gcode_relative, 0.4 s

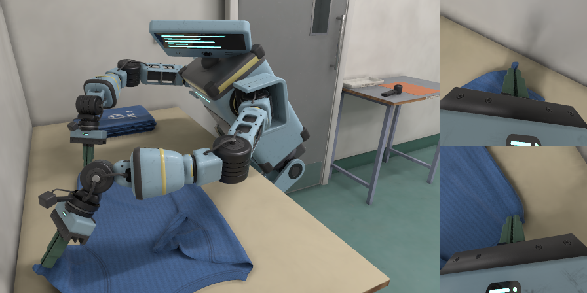R 633 30 44, 19 30 -93, 90 -43 5, 2. L 734 519 63, 62 19 -76, 29 -96 0, 4. Base. Camera 607 1160 572, -36 -84 -41, -92 40 0

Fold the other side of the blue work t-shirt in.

T1 G91 G1 X-5.6 Y-0.6 Z5.0 A-2.7 B-0.7 C3.9 S0.0
T2 G91 G1 X-20.4 Y-0.7 Z18.5 A-0.3 B0.1 C0.0 S6.2
